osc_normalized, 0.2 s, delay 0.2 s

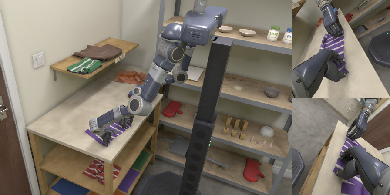R 371 38 816, 1 1 -100, 20 98 1, 35, tips 15 22 125, 21 72 125, 4 72 125, -13 72 121, -27 74 109. L 405 253 815, -1 -2 -100, -18 98 -2, 27, tips 15 -26 124, 21 -68 125, 4 -68 125, -13 -69 121, -28 -70 110. Base. Camera -222 1259 1837, 31 -80 -50, -91 -40 7

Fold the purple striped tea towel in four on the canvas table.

[0.000, 0.000, 0.000, 0.000, 0.000, 0.000, 0.49, 0.000, 0.037, 0.000, 0.000, -0.029, -0.001, 0.000, -0.031, -0.001, 0.000, -0.031, 0.000, 0.003, -0.034, -0.003, 0.000, 0.000, 0.000, 0.000, 0.000, 0.000, 0.59, 0.000, -0.018, 0.006, 0.000, 0.026, 0.000, 0.000, 0.033, 0.001, 0.000, 0.028, 0.000, -0.001, 0.033, 0.000, 0.000, 0.000, 0.000]
